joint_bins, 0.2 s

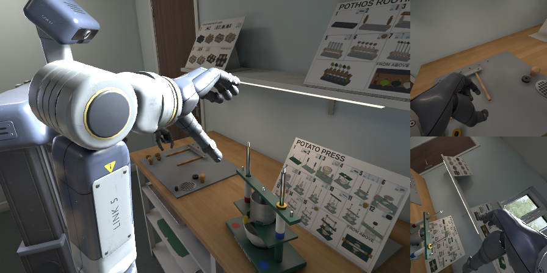R joints 81 70 -5 102 117 -102 -34, 320 -359 539, 67 23 -71, 36 73 58, 96, tips 15 -12 123, 21 106 124, 4 106 125, -13 107 122, -28 104 102. L joints 95 37 -32 75 62 -94 -33, 326 552 123, 10 -41 -91, -98 -22 -1, 23, tips 15 -20 124, 15 -73 125, 6 -44 74, -10 -40 66, -21 -39 60. Torso joints 710. Base. Camera 192 -739 675, 25 90 -37, 96 -28 -6

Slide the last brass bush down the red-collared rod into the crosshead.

128 128 128 128 128 128 128 255 128 128 128 128 128 128 128 128 128 128 128 128 128 128 128 130 142 131 91 131 136 105 60 128 128 128 128 128 128 128 128 128 128 128 128 128 128 128 128 128 128 128
